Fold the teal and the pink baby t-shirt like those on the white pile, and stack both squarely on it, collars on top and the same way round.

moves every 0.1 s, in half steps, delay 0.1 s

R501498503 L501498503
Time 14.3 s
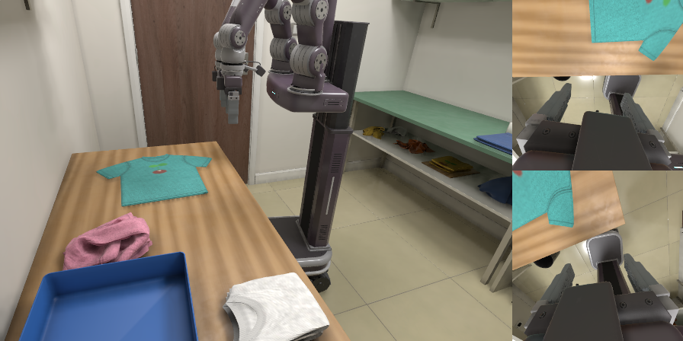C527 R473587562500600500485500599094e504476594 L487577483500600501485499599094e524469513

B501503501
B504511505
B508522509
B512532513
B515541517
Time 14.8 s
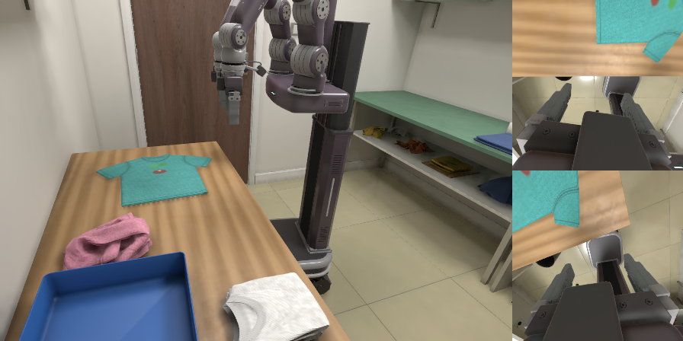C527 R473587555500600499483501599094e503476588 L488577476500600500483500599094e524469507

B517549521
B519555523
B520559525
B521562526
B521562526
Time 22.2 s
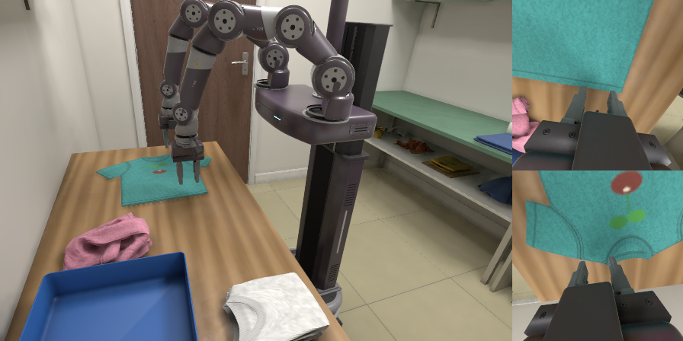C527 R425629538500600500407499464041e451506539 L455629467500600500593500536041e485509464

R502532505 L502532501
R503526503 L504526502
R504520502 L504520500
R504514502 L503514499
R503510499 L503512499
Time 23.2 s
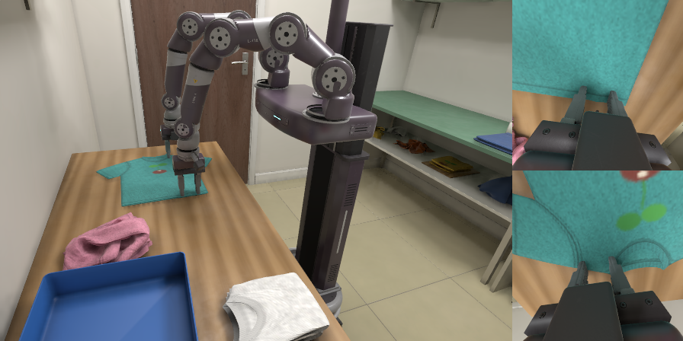C527 R426639539499600500407499464041e448516540 L455639467500600500593500536041e482518465

hold
R503504499501500498492 L503506499500500500492
R503502499501500498490 L503504499500500500490
R503502499500500500496 L502504501502500501496
hold
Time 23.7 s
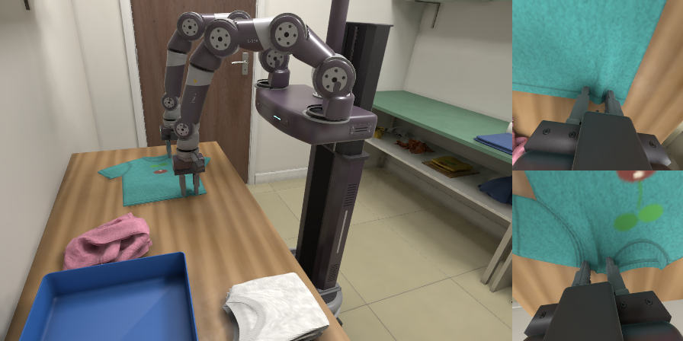C527 R426639539500600500407500464031e448516540 L455639467500600500593500536031e482518465

hold
hold
R504502500501500498494 L503504499500500500493
hold
hold
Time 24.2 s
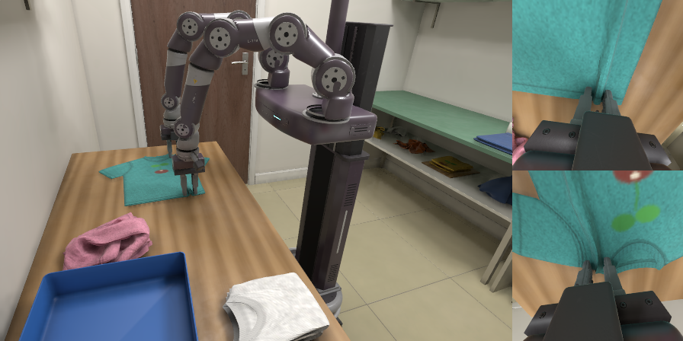C527 R426639539500600500407499464024e448516540 L455639467500600500593500536023e482518465

hold
R504502502500500500495 L504504500500500500496
hold
hold
R504502500
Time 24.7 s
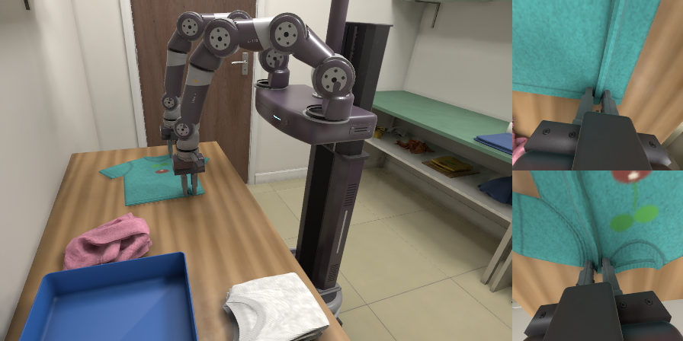C527 R426639539499600499407499464019e448516540 L455639467500600500593500536020e482518465

R504502500501500498494 L503504499500500500493
hold
hold
hold
R504502500500500500496 L503504499500500500496
hold
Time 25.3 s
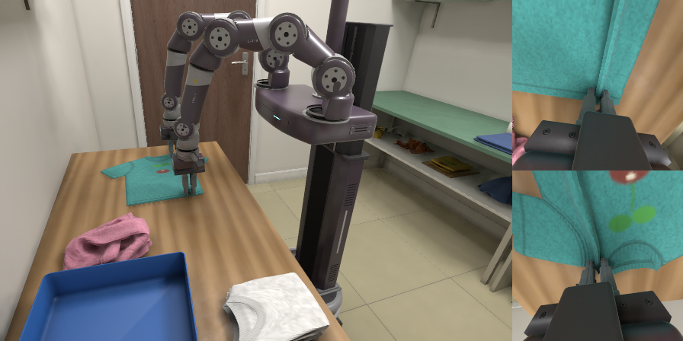C527 R426639539500600500407500464013e448516540 L455639467500600500593500536013e482518465

hold
hold
R504502500501500498497 L503504499500500500497
hold
R504504500500500500503 L503504499500500500503
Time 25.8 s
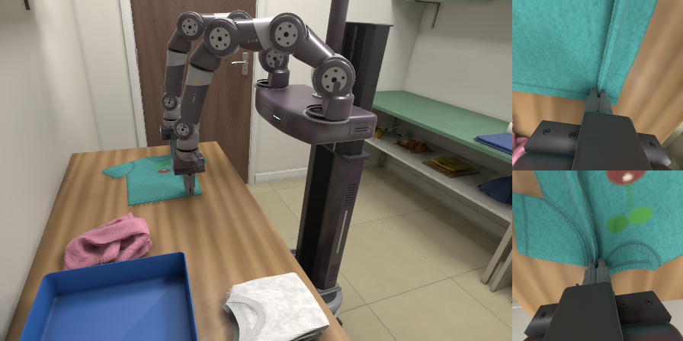C527 R426639539500600500407500464004e448516540 L455639467500600500593500536004e482518465

hold
hold
R501498498500500500500 L501498498
hold
L502500501
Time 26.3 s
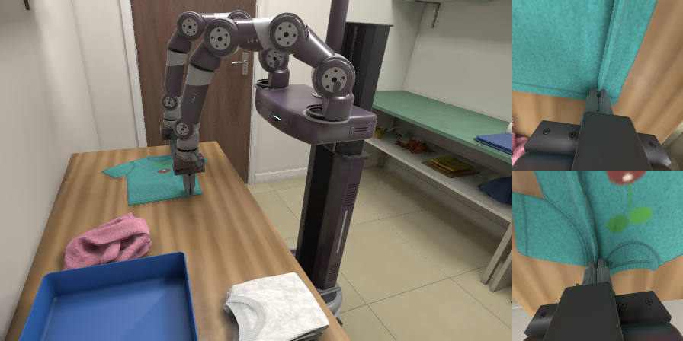C527 R426639539499600499407499464005e448516540 L455639467500600500593500536005e483518465

hold
L503500499
R502500501500500500495 L503500499500500500495
L503500499
hold
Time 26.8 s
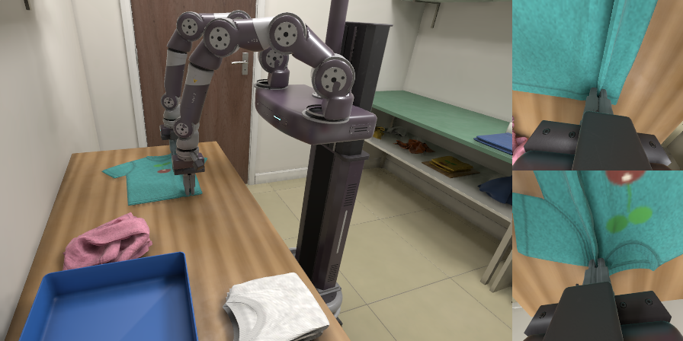C527 R425639539500600499407499464004e448516540 L455639467500600500593500536003e483518465

R503500499503500499500
hold
hold
hold
hold
R501482498 L500482496
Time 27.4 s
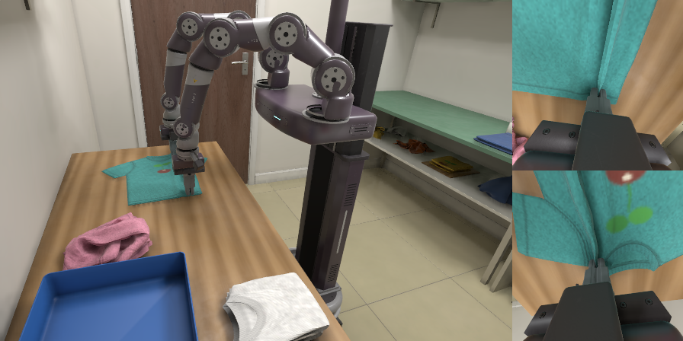C527 R426639539500600500407500464004e448516540 L455639467500600500593500536003e483518465

R496464498 L496466494
R494458498 L493460495
R495458496 L493460495
R492460494 L492460494
R489460495 L490460494
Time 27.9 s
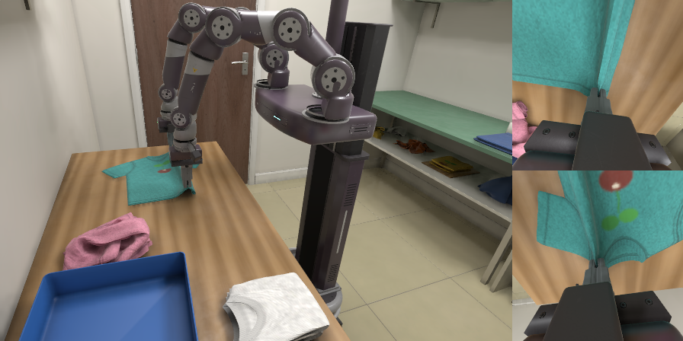C527 R424630538500600500407500464004e450509540 L453630466500600500593500536003e484512464

R489462495 L490462494
R487462495 L488462493
R488462493 L486464492
R486462492 L483464493
R483464493 L483466493
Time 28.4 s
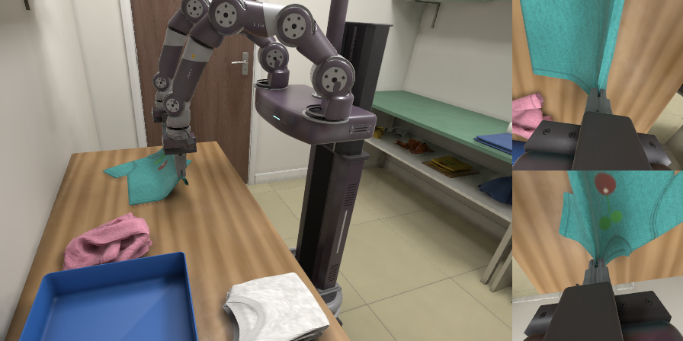C527 R420620537500600500407500464004e453502539 L449620465500600500593500536003e486505462

R482464492 L482466490
R480464490 L479464489
R479466489 L479466489
R476466490 L476466490
R474466489 L474466489499500502500
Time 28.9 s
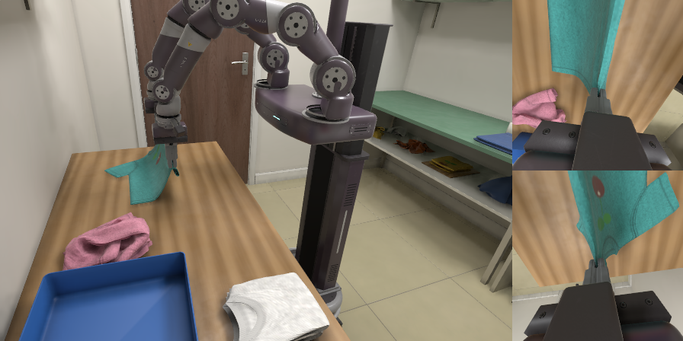C527 R414611535500600500407500464003e454497538 L443611462500600500593500536003e487501461

R474468489 L472468488
R472468488 L470468488
R471468486 L469470485
R471470486 L471472486
R484482491 L484482491
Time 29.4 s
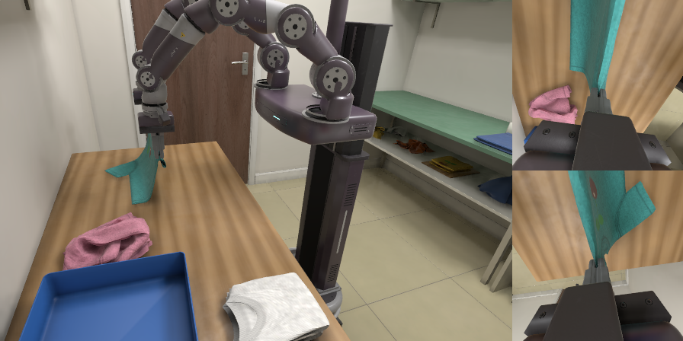C527 R406603531500600500407500464003e454496537 L434603459500600500593500536003e487499459

hold
L503498499
hold
hold
hold
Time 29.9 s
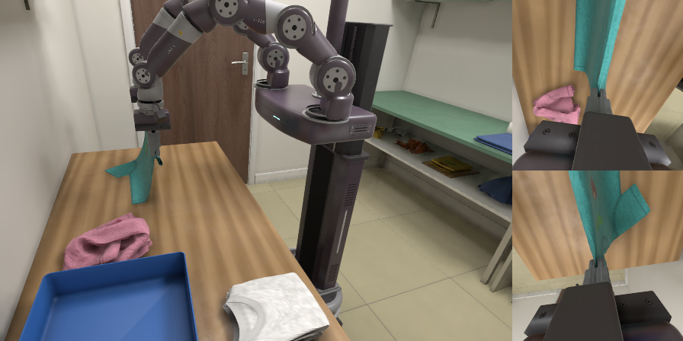C527 R404601531500600500407500464003e454496536 L432601458499600500593501536003e486499458

hold
hold
hold
hold
hold
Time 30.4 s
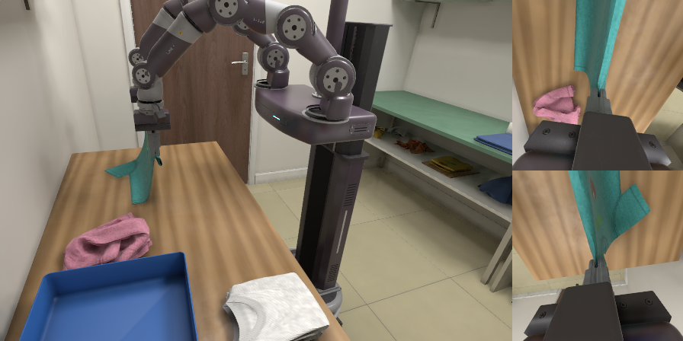C527 R404602531500600500407500464003e454496536 L432601458499600500593501536003e486499458

hold
R503496499499500513500 L504498500502500512500
R504496500497500523500 L506498500502500522500
R508496501497500527500 L506496500502500527500
R506496500497500529500 L506496500501500529500
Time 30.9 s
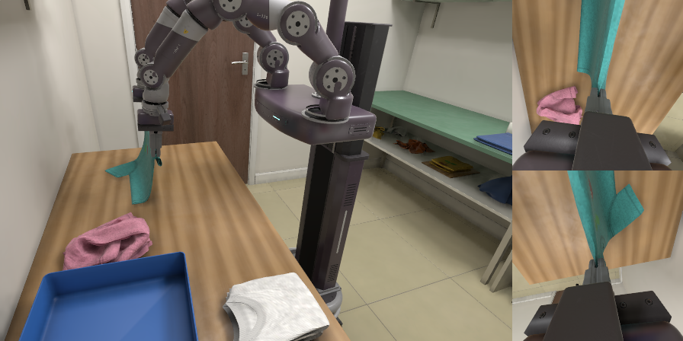C527 R404602531492600499407492464004e456493537 L433602458491600500593508536003e489497458

R504498500497500529500 L506498502501500529500
R504500502497500527500 L506498502502500527500
R504498502498500525500 L504498502503500525500
R503496499499500523500 L504498502501500524500
R503496499499500523500e506500500 L505498498499500523500e520502500
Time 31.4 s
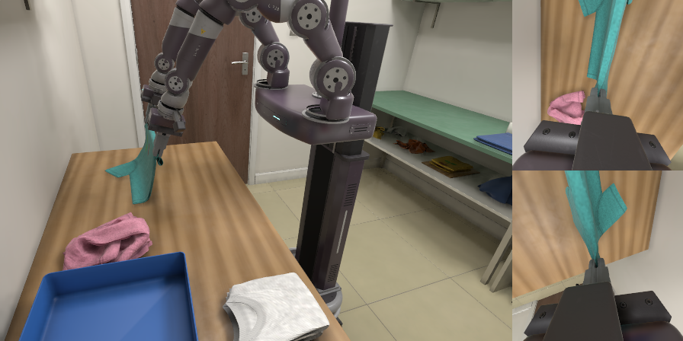C527 R405601531465594496413466465003e462489537 L433601459465594501587533536003e495491458

R504498500498500525500 L506498500501500524500
R506496502499500523500 L506498502503500525500
R506496502500500522500 L504498500502500522500
R506500496496500520500 L504498500500500520500
R505500498496500520500 L504498502500500520500
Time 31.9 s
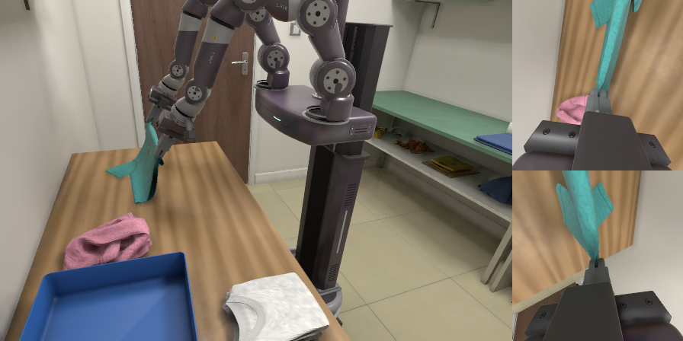C527 R405601532448585495421449465003e464489538 L434601459447585501579549537003e499492458

R504500502498500525500 L504498502501500524500
R504498502499500523500 L506498500502500522500
hold
hold
hold
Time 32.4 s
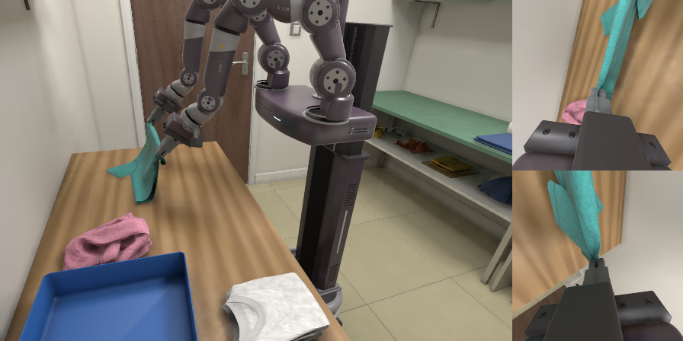C527 R406601532434574493431436466003e464492538 L435601459433574502570562537003e499494458

hold
hold
R502498501499500502500 L503498499499500502500
R502500501
hold
hold
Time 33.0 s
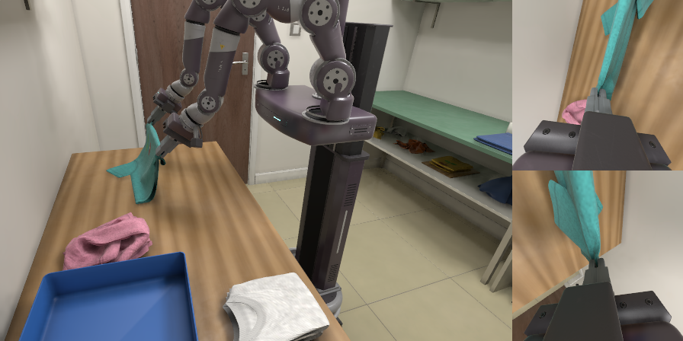C527 R406602532433574493432435466003e464492538 L435601459433574501569562537003e499494458

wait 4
R516508504497500503500 L515508506497500503500
R527518509493498506500 L526518511492498508500
R530522510493496506500 L530522510492496510500
R530522510493498506500 L530524510490496509500
R527524509492498508500 L529526508491496507500
